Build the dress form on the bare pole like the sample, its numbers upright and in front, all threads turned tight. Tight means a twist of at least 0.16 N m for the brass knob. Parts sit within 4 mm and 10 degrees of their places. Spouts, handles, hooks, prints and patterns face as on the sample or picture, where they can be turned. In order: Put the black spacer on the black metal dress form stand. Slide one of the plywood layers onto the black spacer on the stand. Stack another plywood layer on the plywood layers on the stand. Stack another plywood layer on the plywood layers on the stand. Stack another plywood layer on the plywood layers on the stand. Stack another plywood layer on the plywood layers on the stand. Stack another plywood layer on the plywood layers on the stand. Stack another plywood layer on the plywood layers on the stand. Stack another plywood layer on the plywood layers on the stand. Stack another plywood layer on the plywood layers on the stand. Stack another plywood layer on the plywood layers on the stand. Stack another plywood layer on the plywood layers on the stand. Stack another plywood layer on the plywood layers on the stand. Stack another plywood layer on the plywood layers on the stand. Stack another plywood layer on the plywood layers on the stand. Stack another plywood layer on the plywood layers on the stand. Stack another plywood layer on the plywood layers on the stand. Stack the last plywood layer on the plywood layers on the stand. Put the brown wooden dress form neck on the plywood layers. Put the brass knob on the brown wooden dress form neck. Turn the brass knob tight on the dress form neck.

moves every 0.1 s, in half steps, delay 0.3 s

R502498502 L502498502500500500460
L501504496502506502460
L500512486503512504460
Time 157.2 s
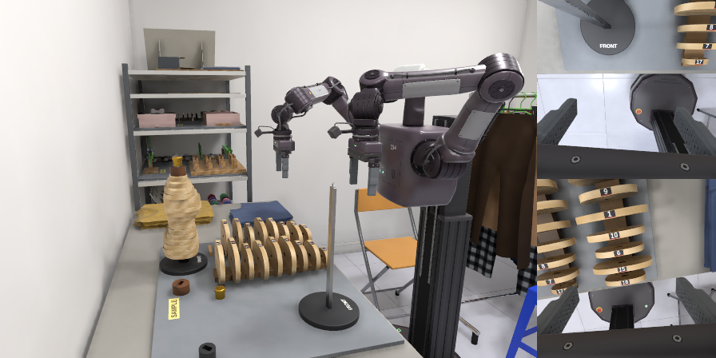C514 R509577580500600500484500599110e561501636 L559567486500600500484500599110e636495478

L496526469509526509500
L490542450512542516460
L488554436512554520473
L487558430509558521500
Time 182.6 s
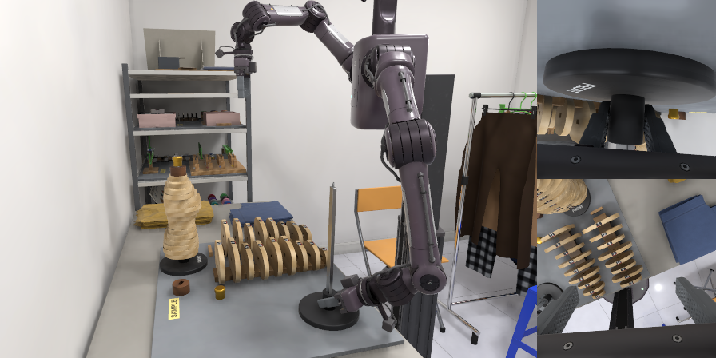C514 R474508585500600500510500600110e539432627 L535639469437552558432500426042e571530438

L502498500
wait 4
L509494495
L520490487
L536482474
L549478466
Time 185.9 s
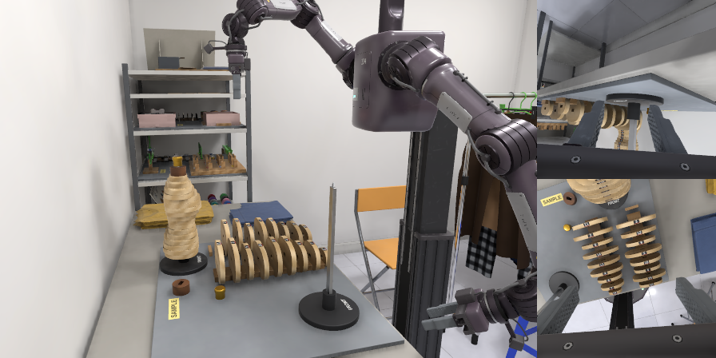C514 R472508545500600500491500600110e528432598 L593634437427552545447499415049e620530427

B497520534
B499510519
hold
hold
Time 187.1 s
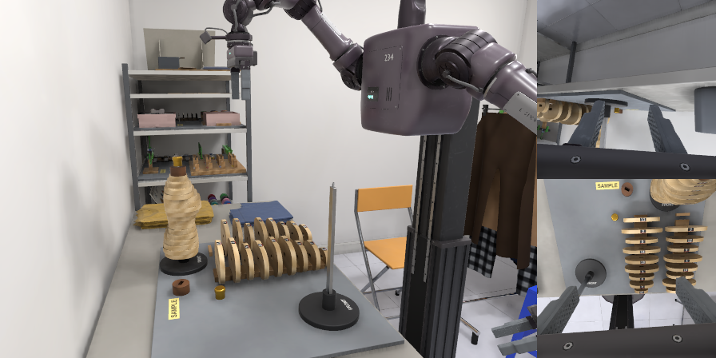C514 R478508500500600500470500595110e521432563 L620634421419552528467499406049e648530416

R504516515498494502460 L494488503498504500500
R506536527496486503460 L483476504498508498500e487456450
R505556541491478505460 L467456508497512496500
R503570553487472504500 L454438514495518493500
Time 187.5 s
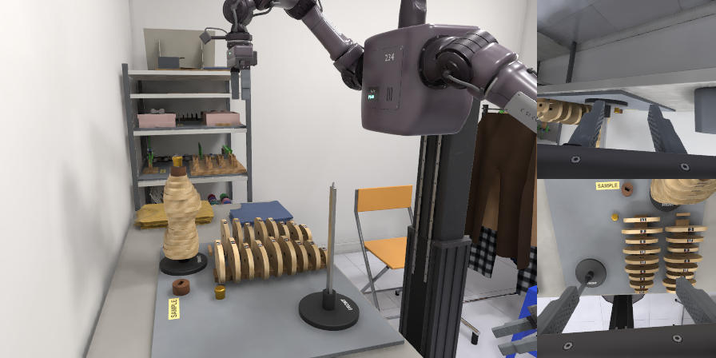C514 R478508500500600500470500595110e521432563 L620634421419552528467500406049e648530415

R504578561487468506500e475546594 L446426515493522493500
R508582562487468506460e480554590 L441420516495524493500
R510580560487468506460e484566589 L441418516495526493500
R510580560487468506460e493568584 L443420517493528493500
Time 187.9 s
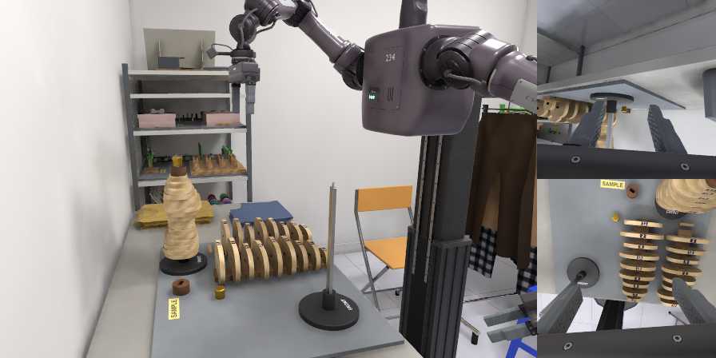C514 R479520508497600494455504589095e518437578 L613625422424555534458498409049e641516400

R508580560487468506460e501572581 L443422519493530493500
R510580560487466508460e508580580 L441422520493534493500
R508580560487466508468e516578575 L439424522491538493500
R508582560487468506500e523576568 L438424524491540493500
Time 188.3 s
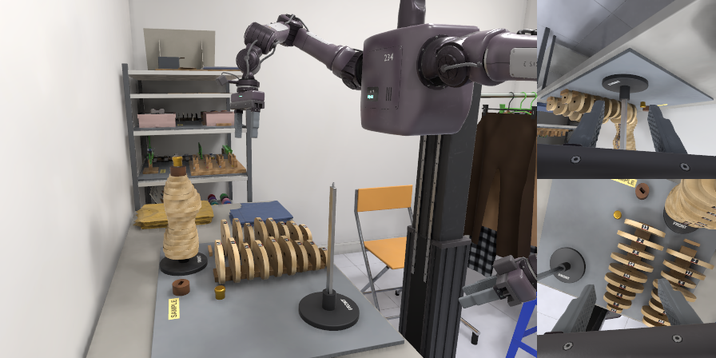C514 R480538521495598483434510575070e515451599 L599608425435562544441496419049e630490389

R508582560489468507500e530576563 L438426524491544491500e459408519
R508580560489468507500e537572555 L438428524489548490500e457418522
R508580560487468506500 L440430526489550492500e460430525
R510580560487466508500e539548540 L442430525489550492500e462440525
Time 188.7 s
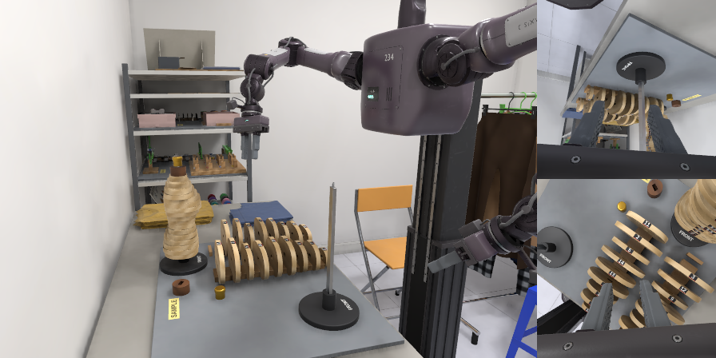C514 R482557533496596472417512554030e518468616 L586591429452568555421495439049e623466390

R512580560487466508500e532542531 L442432527487546492500e460448525
R510580560487468506500e526536520 L442432529485544494500e467458524
R510580558487468506500 L441432531484540496500e471464524
R510580558489466509500 L439432530482536498500e473466523
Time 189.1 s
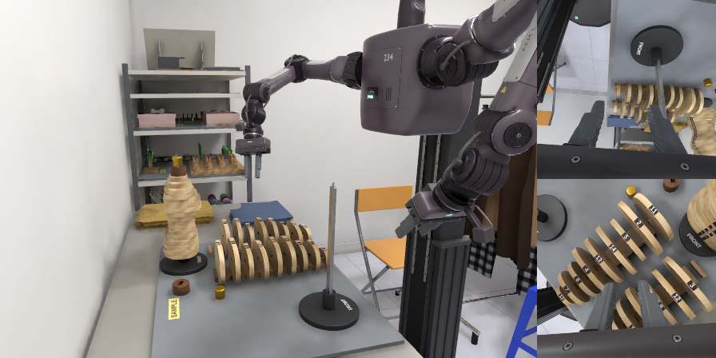C514 R483575546499593463406511531026e527482627 L572576435480576562404497472049e614449396

R510580558489466509500e498526498 L441432533480530499500e477476519
R512580558487468508500 L441432535480526501500e483490508
R513576556487470506500 L441430536477522503500e480498501
R510568550489472507500e478530481 L442430539475518505500e471498502
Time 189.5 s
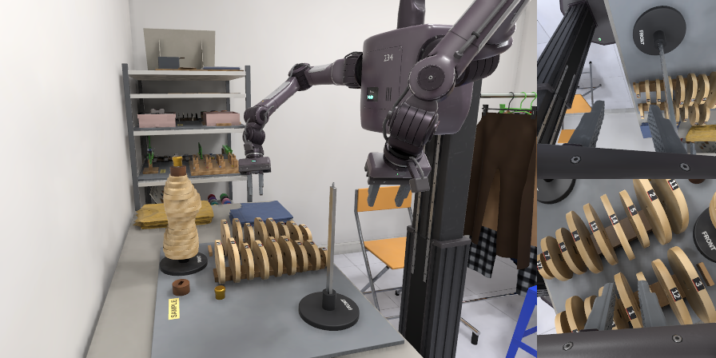C514 R485593559505589455400508505026e531488630 L559561441502584554400500503049e607440402

R509552538493478505500 L446434539477514505500e463496507
R507532525496486503500 L449440538479510507500e456494510
R503514510 L462452529483508506500e460496509
R504504503500498502500 L480470517489506505500e471500504
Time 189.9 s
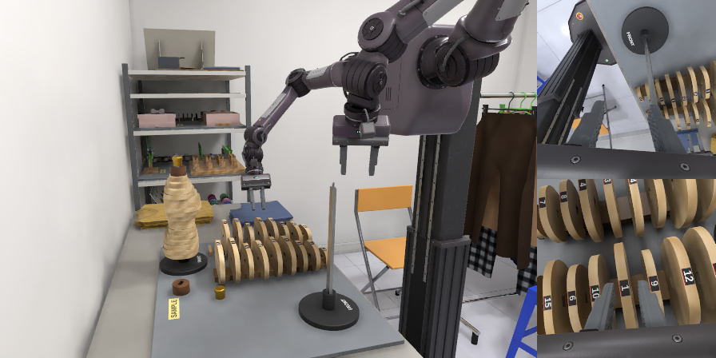C514 R487611572512585448402502481026e528495627 L545546449508593537402501521049e603438403

L493484507e484502502
L500494500e492500501
Le494500501
L502500498500500500500
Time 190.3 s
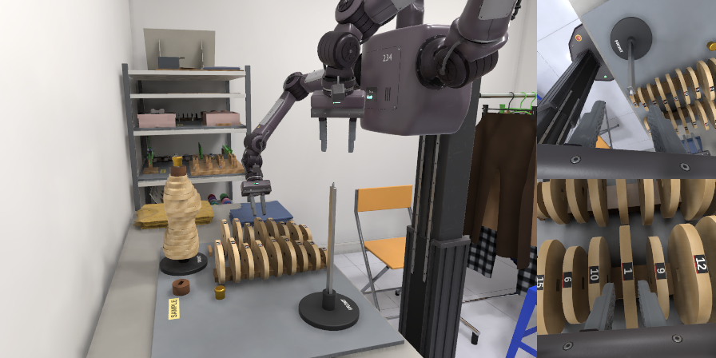C514 R488616576514584447403500475026e527497626 L536536456507597524404500527049e596437405

hold
hold
hold
R504496499 L504500497
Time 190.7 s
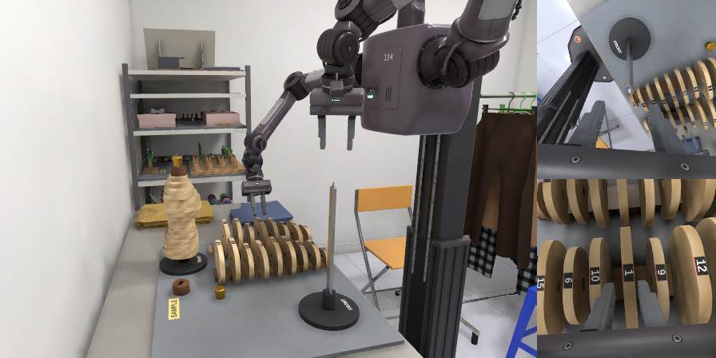C514 R488615575514584447403500474026e527497626 L536535456507597523404500527049e595437405

R504494497 L507500495
R504496497 L505498495
hold
hold
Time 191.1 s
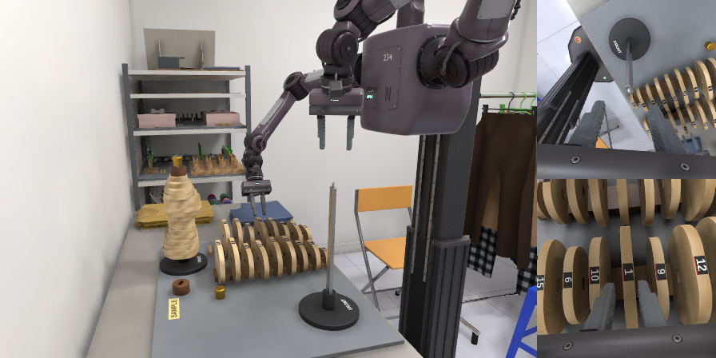C514 R488615575514584447403500475026e527497626 L536535456507597523404500527049e595437405

hold
R502506498
R500514498 L504500499
R500526498
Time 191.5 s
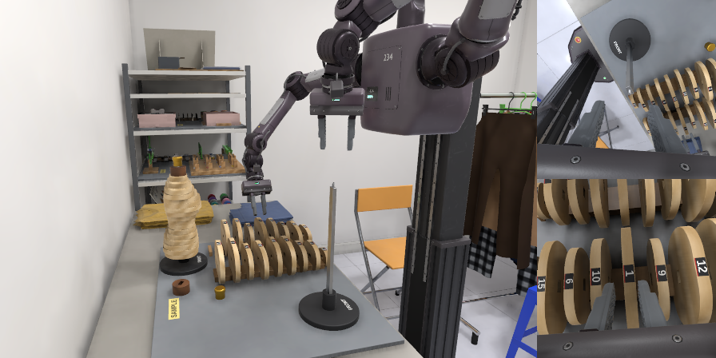C514 R488615575514584447403500475026e527497626 L536535456507597523404500527049e595437405

R499534496
R501530496
R500518498
hold
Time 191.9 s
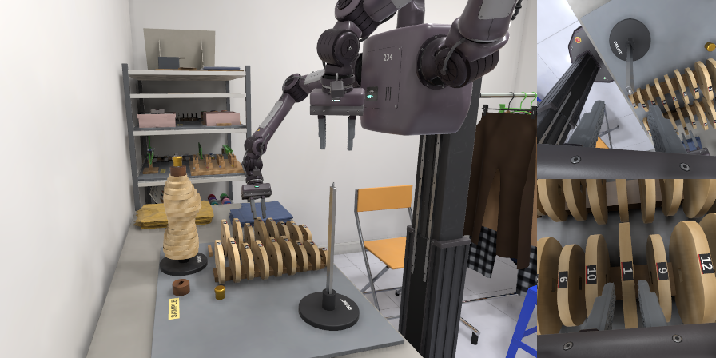C514 R488620575514584447403500474026e525499624 L536535456507597523404500527049e595437405

R502500500
R502498500500500500475
hold
R502500498
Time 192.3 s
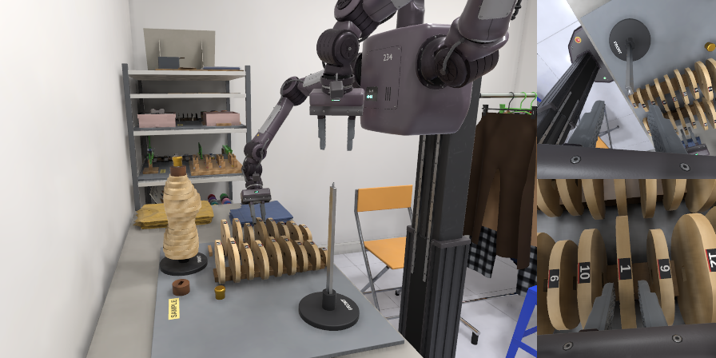C514 R488624574514584447403500474026e523502622 L536535456507597523404500527049e595437405

hold
R502498498
hold
hold
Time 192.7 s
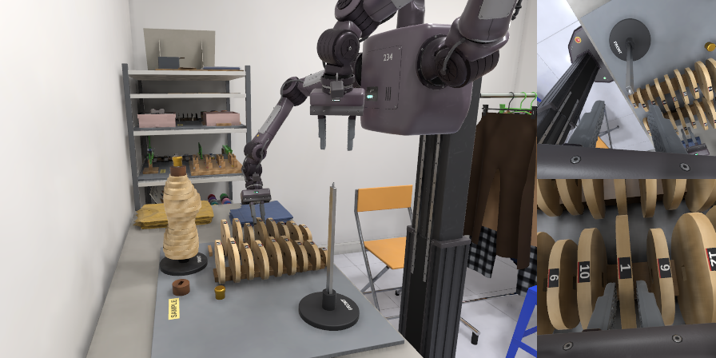C514 R487624575514584447403500474016e523502622 L536535456507597523404500527049e595437405

hold
R502480498
R502460498
R503434494
R506414489500500502500
R509408475497500508500
